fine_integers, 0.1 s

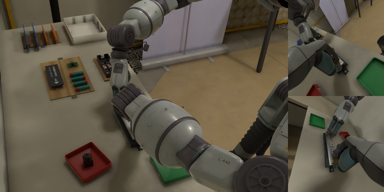R 551 -225 64, -1 -1 -100, 42 91 -1, 14, tips 18 40 152, 35 73 154, 9 76 154. L 535 -48 62, 0 0 -100, 24 97 0, 13, tips 32 -41 152, 33 -78 154, 8 -72 152. Camera 738 777 858, -21 -77 -60, -97 26 1
55073,-22509,6398,-6683,-30600,195,1416,1783,4005,15233,3515,7336,15355,939,7587,15373,53522,-4816,6212,3857,31137,-32,1349,3188,-4096,15209,3327,-7811,15439,756,-7160,15210

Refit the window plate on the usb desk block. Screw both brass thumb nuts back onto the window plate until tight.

55178,-22483,6499,-11411,-29249,108,33,2696,6893,14136,3111,6084,14905,830,6322,14818,53211,-4904,6350,8663,30218,-4,28,1897,-7652,13561,3068,-5713,14645,794,-6223,14704
